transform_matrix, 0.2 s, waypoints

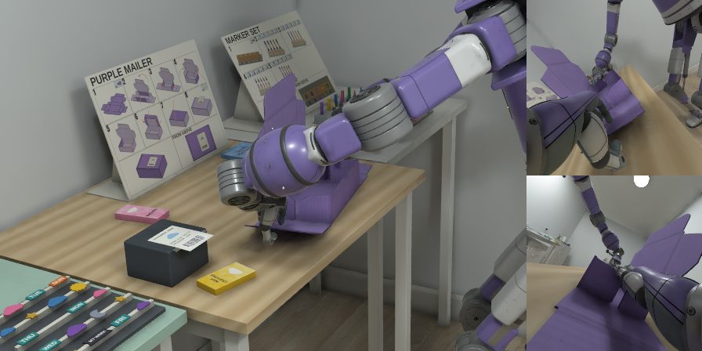R 443 -80 779, 0 63 -78, 17 76 62, 30, tips 50 103 79, 27 143 97, 4 154 102, -17 142 102. L 475 274 810, -3 -24 -97, 10 97 -24, 21, tips 17 -22 106, 17 -72 107, 6 -44 74, -10 -40 66. Base. Camera 42 1823 1548, 26 -90 -36, -96 -26 -5
right matrix: -0.985 0.175 -0.005 0.443 0.132 0.764 0.632 -0.080 0.114 0.621 -0.775 0.779; gripper: 0.030; thumb: 0.050 0.103 0.079; index: 0.027 0.143 0.097; middle: 0.004 0.154 0.102; ring: -0.017 0.142 0.102
left matrix: -0.995 0.096 -0.031 0.475 0.101 0.966 -0.239 0.274 0.007 -0.241 -0.971 0.810; gripper: 0.021; thumb: 0.017 -0.022 0.106; index: 0.017 -0.072 0.107; middle: 0.006 -0.044 0.074; ring: -0.010 -0.040 0.066
base: 0.000 0.000 0.000

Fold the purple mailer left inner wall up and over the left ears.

right matrix: -0.981 0.192 -0.028 0.441 0.134 0.771 0.622 -0.081 0.141 0.607 -0.782 0.767; gripper: 0.033; thumb: 0.053 0.101 0.081; index: 0.026 0.143 0.097; ring: -0.020 0.139 0.103
left matrix: -0.995 0.095 -0.029 0.476 0.099 0.967 -0.236 0.272 0.006 -0.238 -0.971 0.791; index: 0.016 -0.072 0.107; middle: 0.006 -0.043 0.074
